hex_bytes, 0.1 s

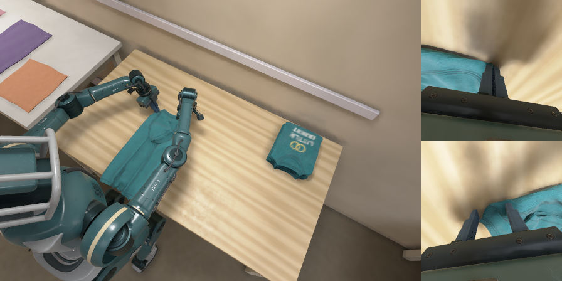R -96 1021 636, -14 99 -3, -48 -9 -87, 52. L -248 1026 711, 28 95 -15, 48 0 88, 3. Base. Camera 1844, 3 89 46, 100 -3 0

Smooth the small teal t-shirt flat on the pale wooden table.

8067F6815800800800870800800800800800800FF5800800800
